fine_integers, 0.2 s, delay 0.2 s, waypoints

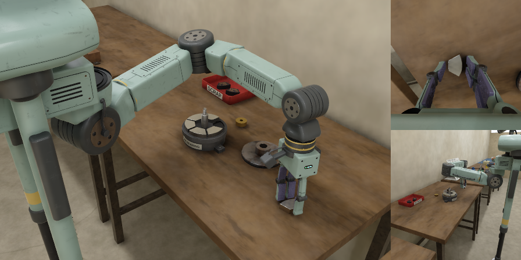R 568 -310 787, -2 -7 -100, 32 94 -7, 45. Base. Camera 6 -694 1404, 50 67 -55, 81 -59 0
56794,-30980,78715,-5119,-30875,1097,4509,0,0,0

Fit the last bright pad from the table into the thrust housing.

56791,-30985,78733,-5131,-30848,1142,0,-45,-13,-1
